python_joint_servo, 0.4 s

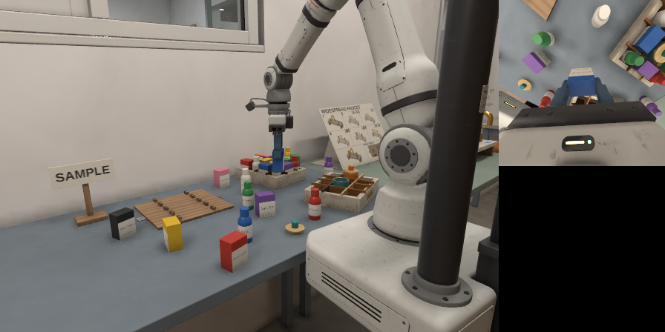R joints -2 16 118 0 46 -48, 499 15 155, 0 1 -100, 76 -65 0, 47. Torso joints 521. Base. Camera -289 583 368, 83 -49 -25, -51 -86 -3
arm.servo_j([-0.031, 0.274, 2.055, 0.009, 0.811, -0.835])
arm.gripper.move(0.047)
torso.move(0.521)
base.move(0.000, 0.000, 0.000)

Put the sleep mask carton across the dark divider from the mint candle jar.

arm.servo_j([0.166, 0.178, 2.155, 0.001, 0.805, -0.739])
arm.gripper.move(0.037)
